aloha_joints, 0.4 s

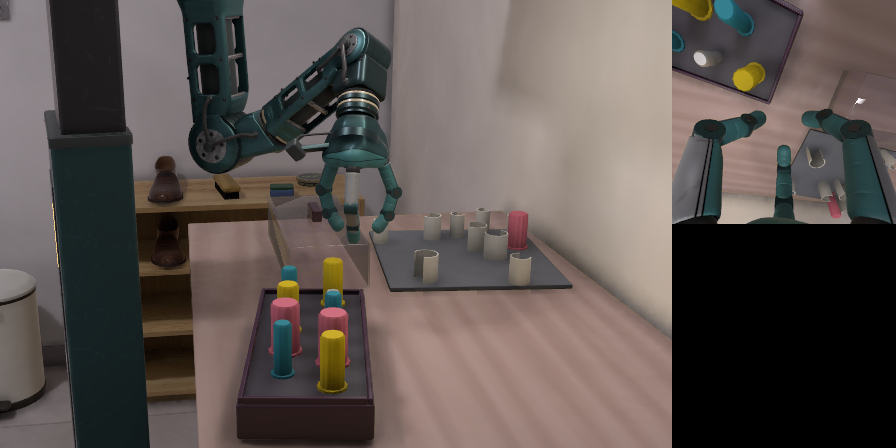R joints 39 -5 134 -41 -113 -124, 232 -207 921, 2 1 -100, 46 89 2, 49, tips 0 -33 153, 28 16 152, -28 16 153. Torso joints 722. Base. Camera -190 -1309 1279, 32 90 -29, 94 -33 1
[0.689, -0.079, 2.340, -0.722, -1.969, -2.166, 0.33, 0.000, -0.033, 0.153, 0.028, 0.016, 0.152, -0.028, 0.016, 0.153, 0.722, 0.000, 0.000, 0.000]

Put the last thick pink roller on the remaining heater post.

[0.369, 0.024, 2.188, -0.732, -1.973, -2.088, 0.33, 0.000, -0.033, 0.153, 0.028, 0.016, 0.152, -0.028, 0.016, 0.152, 0.722, 0.000, 0.000, 0.000]
